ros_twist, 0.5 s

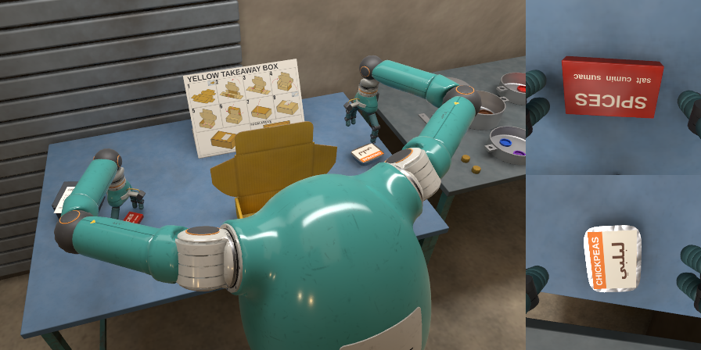R 482 -461 142, 0 0 -100, 100 6 0, 100, tips 0 -59 145, 12 58 147, -12 58 147. L 561 344 33, 0 0 -100, -74 68 0, 100, tips 0 59 146, 12 -58 147, -12 -58 147. Base. Camera -440 335 1029, 67 -31 -68, -44 -90 -3

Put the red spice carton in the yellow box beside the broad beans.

right_twist: {linear: {x: 0.000, y: 0.000, z: 0.000}, angular: {x: 0.00, y: 0.00, z: 0.00}}
right_gripper: {position: 0.100}
right_thumb: {thumb_x: 0.000, thumb_y: 0.000, thumb_z: 0.000}
right_index: {index_x: 0.000, index_y: 0.000, index_z: 0.000}
right_middle: {middle_x: 0.000, middle_y: 0.000, middle_z: 0.000}
left_twist: {linear: {x: 0.000, y: 0.000, z: -0.024}, angular: {x: 0.00, y: 0.00, z: 0.00}}
left_gripper: {position: 0.096}
left_thumb: {thumb_x: 0.000, thumb_y: -0.008, thumb_z: 0.000}
left_index: {index_x: 0.000, index_y: 0.009, index_z: 0.000}
left_middle: {middle_x: 0.000, middle_y: 0.007, middle_z: 0.000}
cmd_vel: {linear: {x: 0.000, y: 0.000}, angular: {z: 0.000}}
